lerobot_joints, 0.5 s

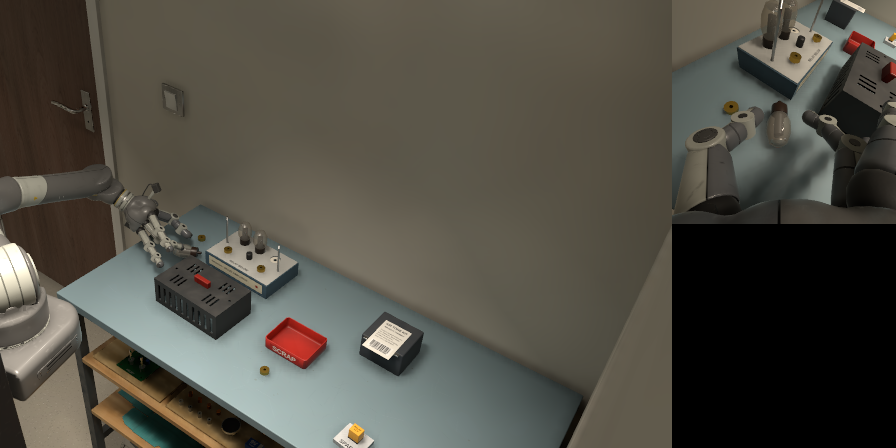R joints -59 99 -73 70 7 73 154, 699 28 61, 14 -85 -50, -95 -26 18, 53, tips 0 -40 176, 30 124 157, 0 36 178, -30 120 161. Torso joints 873. Base. Camera -629 -861 1272, 77 25 -58, 37 -93 9
{"j1.pos": -59.1, "j2.pos": 98.7, "j3.pos": -73.1, "j4.pos": 70.0, "j5.pos": 7.1, "j6.pos": 73.0, "j7.pos": 154.0, "grip.pos": 35, "thumb_x.pos": 0.0, "thumb_y.pos": -40.2, "thumb_z.pos": 176.2, "index_x.pos": 30.3, "index_y.pos": 124.2, "index_z.pos": 157.3, "middle_x.pos": 0.0, "middle_y.pos": 35.7, "middle_z.pos": 178.2, "ring_x.pos": -30.3, "ring_y.pos": 120.0, "ring_z.pos": 161.2, "t1.pos": 872.7, "forward.pos": 0.0, "left.pos": 0.0, "turn_left.pos": 0.0}

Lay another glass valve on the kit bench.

{"j1.pos": -53.0, "j2.pos": 78.2, "j3.pos": -71.4, "j4.pos": 84.0, "j5.pos": 21.7, "j6.pos": 61.1, "j7.pos": 142.0, "grip.pos": 34, "thumb_x.pos": 0.0, "thumb_y.pos": -39.1, "thumb_z.pos": 176.1, "index_x.pos": 30.3, "index_y.pos": 124.2, "index_z.pos": 157.4, "middle_x.pos": 0.0, "middle_y.pos": 35.9, "middle_z.pos": 178.2, "ring_x.pos": -30.3, "ring_y.pos": 125.5, "ring_z.pos": 156.0, "t1.pos": 873.2, "forward.pos": 0.0, "left.pos": 0.0, "turn_left.pos": 0.0}
